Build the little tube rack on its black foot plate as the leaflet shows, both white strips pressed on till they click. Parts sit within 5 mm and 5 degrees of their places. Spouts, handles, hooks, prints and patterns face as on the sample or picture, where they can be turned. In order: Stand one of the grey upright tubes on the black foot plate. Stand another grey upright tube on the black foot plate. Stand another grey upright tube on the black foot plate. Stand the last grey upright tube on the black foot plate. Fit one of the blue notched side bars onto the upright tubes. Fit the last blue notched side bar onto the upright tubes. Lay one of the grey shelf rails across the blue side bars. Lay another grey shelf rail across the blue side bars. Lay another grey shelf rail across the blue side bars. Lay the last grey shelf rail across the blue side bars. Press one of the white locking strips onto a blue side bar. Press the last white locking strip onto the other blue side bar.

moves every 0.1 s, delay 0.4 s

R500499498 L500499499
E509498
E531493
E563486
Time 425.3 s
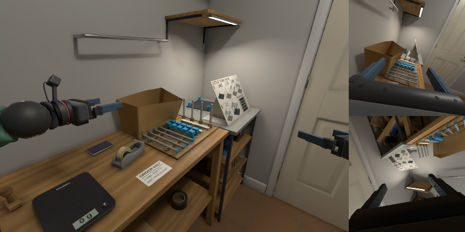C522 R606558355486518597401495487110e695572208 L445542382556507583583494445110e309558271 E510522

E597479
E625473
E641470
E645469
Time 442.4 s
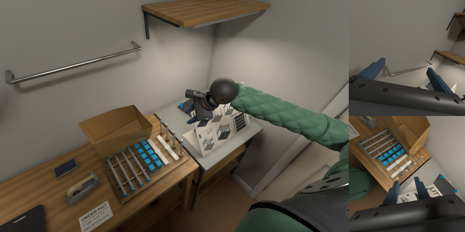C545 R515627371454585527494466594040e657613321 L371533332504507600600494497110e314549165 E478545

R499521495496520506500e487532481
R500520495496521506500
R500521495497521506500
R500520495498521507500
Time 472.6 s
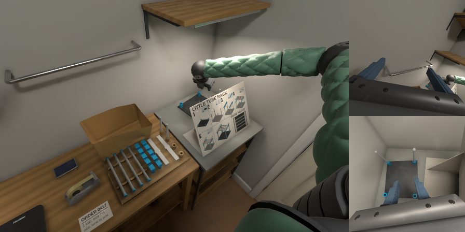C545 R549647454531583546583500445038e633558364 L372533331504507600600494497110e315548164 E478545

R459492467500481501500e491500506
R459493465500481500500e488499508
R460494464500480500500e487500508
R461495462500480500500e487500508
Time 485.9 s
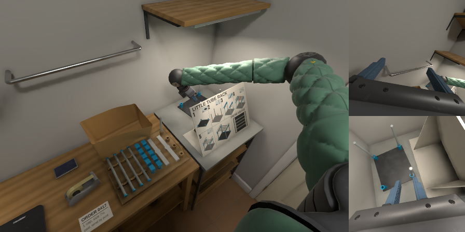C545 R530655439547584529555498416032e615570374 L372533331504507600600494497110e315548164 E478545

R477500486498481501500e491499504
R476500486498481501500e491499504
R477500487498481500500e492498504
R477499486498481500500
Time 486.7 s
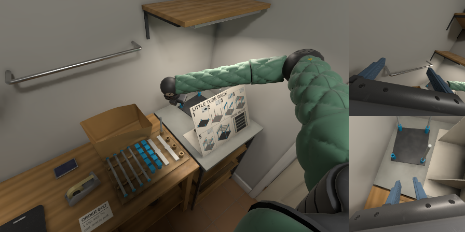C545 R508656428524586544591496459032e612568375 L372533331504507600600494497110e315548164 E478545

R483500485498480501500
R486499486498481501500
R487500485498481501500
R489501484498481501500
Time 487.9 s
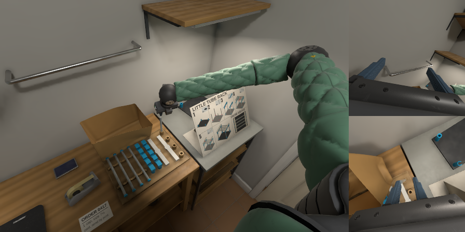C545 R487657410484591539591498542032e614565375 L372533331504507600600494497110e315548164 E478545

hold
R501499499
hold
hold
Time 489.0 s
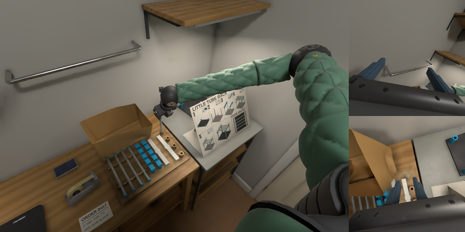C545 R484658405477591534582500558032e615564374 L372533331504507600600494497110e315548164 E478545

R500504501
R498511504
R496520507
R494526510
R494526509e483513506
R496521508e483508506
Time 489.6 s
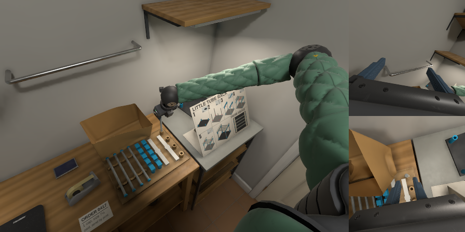C545 R484659406477591534582500558032e615565374 L372533331504507600600494497110e315548164 E478545

R497515505e488508504
R498510503
R500505501
hold
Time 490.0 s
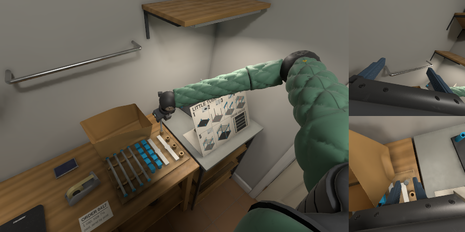C545 R482669409477591533582500558032e611570376 L372533331503507600600494497110e315548164 E478545

hold
R501498499500500500468
hold
hold
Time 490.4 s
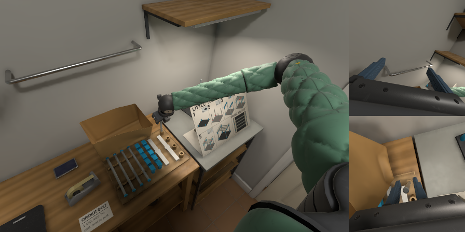C545 R480674411477591533582500558032e608572376 L372533331504507600600494497110e315548164 E478545

hold
hold
hold
R501498500
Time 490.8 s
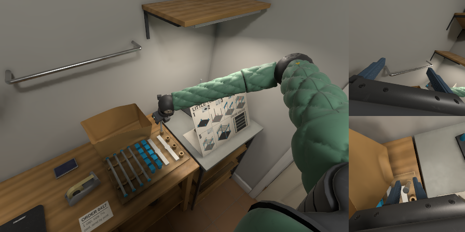C545 R480674411477591533582500558029e608572377 L372533331504507600600494497110e315548164 E478545

R501492500
R502484500
R502476500
R503472501500501500500e502487501
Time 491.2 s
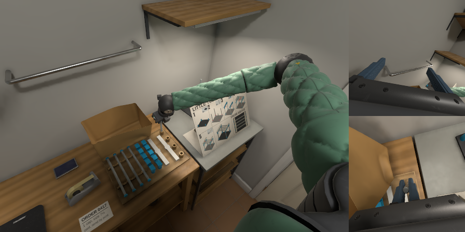C545 R480674411477591533582500558011e608572377 L372533331504507600600494497110e315548164 E478545

R507476509500505500500e499487502
R512483520500509500500
R518491531500514500500
R521495538500517500500
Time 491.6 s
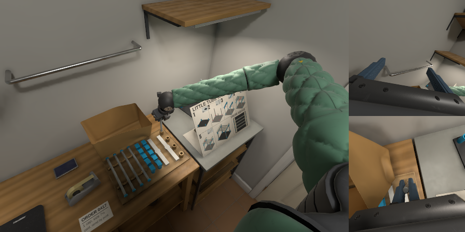C545 R480669411476591533582500558011e609570376 L372533331504507600600494497110e315548164 E478545

R524499542500517500500
R526500544500516500500e495501502
R527499546501512500500e496498502
R526497548501507500500
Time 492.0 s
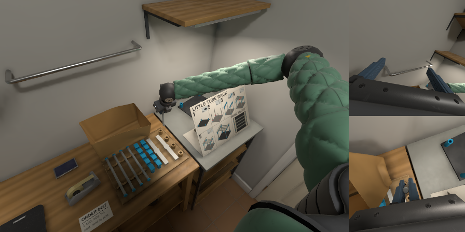C545 R485661419481591536588500547011e611566376 L372533331504507600600494497110e315549165 E478545

R527496549
R527496550
R526497549e493499503
R525498547501501500500
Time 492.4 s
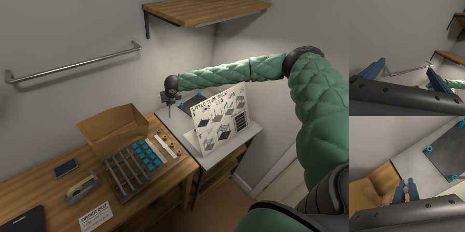C545 R495662438489591539596500526011e612566375 L372533331504507600600494497110e315548164 E478545

R523500543
R521504536
R514505524
R508507512
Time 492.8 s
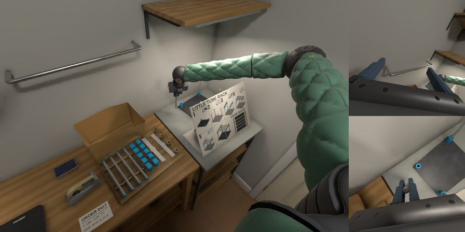C545 R506661459490592539597500524011e612565375 L372533331504507600600494497110e315548164 E478545

R503505503500500500500
hold
hold
hold
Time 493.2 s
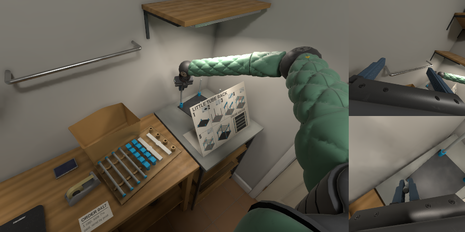C545 R514663474491591540597500523011e610567376 L372533331504507600600494497110e315548163 E478545

hold
hold
hold
hold
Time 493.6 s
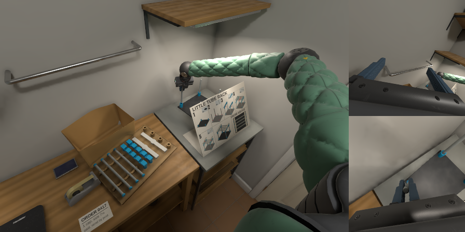C545 R514664476491591540597500523011e610568376 L372533331504507600600494497110e315548163 E478545

hold
hold
hold
hold
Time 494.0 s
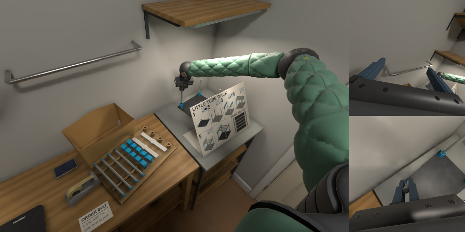C545 R514664476491591540597500523011e609568376 L372533331504507600600494497110e315548164 E478545

hold
hold
R500503499
R500508499
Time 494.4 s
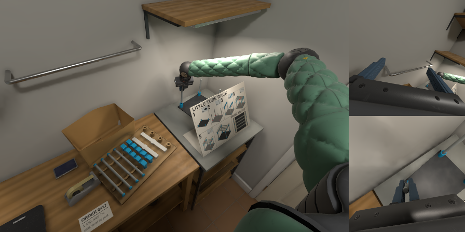C545 R514664476491591540597500523011e609568376 L372533331504507600600494497110e315548164 E478545

R500513499e489507503
R501515499e486508505
R501516499
R502518499
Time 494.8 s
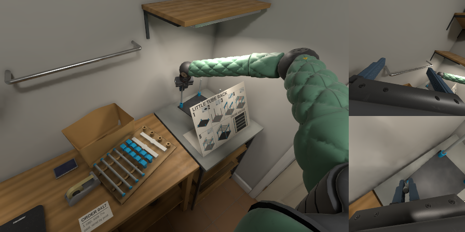C545 R514665476491591540597500523011e609568376 L372533331504507600600494497110e315548164 E478545

R502518500
R502516501
R502510500
hold
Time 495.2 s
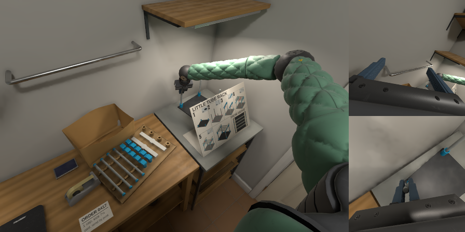C545 R514671476491591540597500523011e607570377 L372533331504507600600494497110e315548164 E478545

hold
R502507500
hold
hold
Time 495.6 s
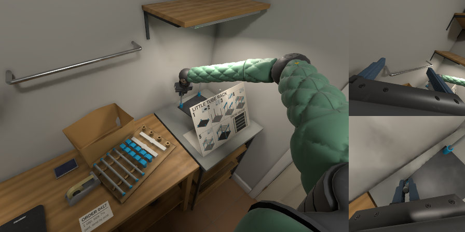C545 R514675476491591539597500523011e606573378 L372533331504507600600494497110e315548165 E478545

hold
hold
hold
hold
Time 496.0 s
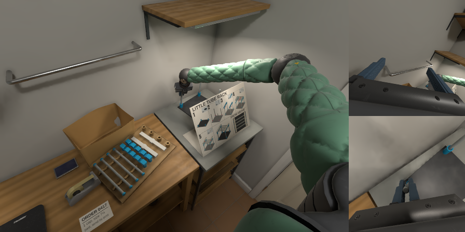C545 R514675477491591540597500523011e606573378 L372533332504507600600494497110e315549165 E478545

hold
hold
hold
hold
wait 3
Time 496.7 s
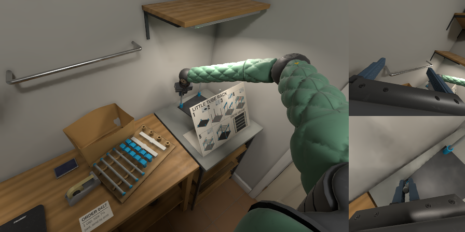C545 R514675477491591539597500523011e606573378 L372533332504507600600494497110e315549165 E478545

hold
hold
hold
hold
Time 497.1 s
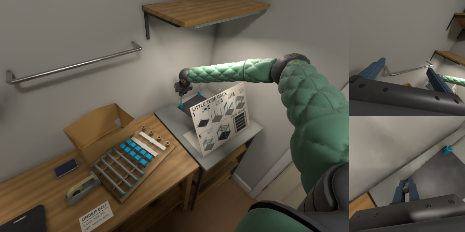C545 R514675477491591539597500523011e606573378 L372533332504507600600494497110e315549165 E478545

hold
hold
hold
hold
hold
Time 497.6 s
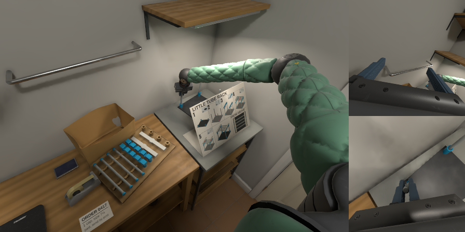C545 R514675477491591539597500523011e606573378 L372533332504507600600494497110e315549165 E478545

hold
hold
R502503499
R501500499500500500527
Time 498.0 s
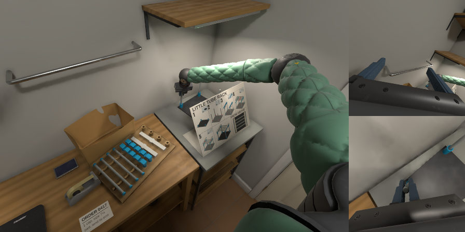C545 R514675477491591539597500523011e606573378 L372533332504507600600494497110e315549165 E478545

R501499499
hold
hold
R501496497
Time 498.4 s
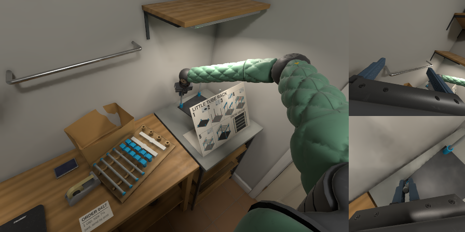C545 R514675476491591540597500523011e606573378 L372533332504507600600494497110e315549165 E478545

R502491495
R503484492
R505473488e507489499
R506465483e514483496
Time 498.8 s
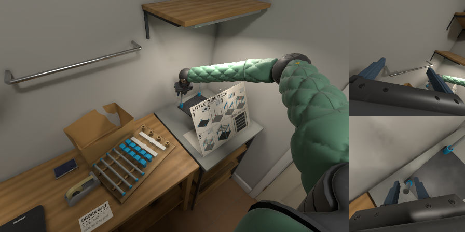C545 R514675475491592539597500523038e606573376 L372533331504507600600494497110e315548163 E478545

R505466482e511486497
R502473483500500500497e508491497
R493484478e501495500
R484495470499499500500e496500502
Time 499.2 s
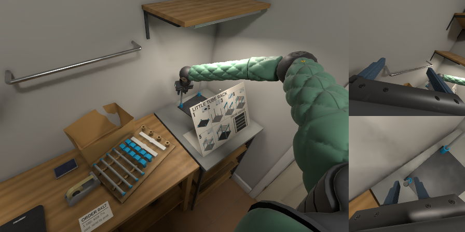C545 R515668472491591540597500523038e611569375 L372533331504507600600494497110e315548163 E478545

R475504461499498500500e493504503
R470509457500498500500e489505505
R469511456500498500500
R469511456500497500500
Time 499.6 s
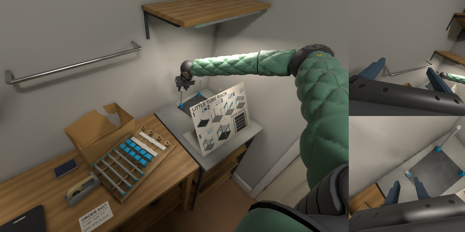C545 R514657465491591540597500523035e617563373 L372533331504507600600494497110e315548164 E478545

R470512456500495500500
R470513454500493500500e482509507
R471513454499492500500e481509507
R472514454499490500500e482511506
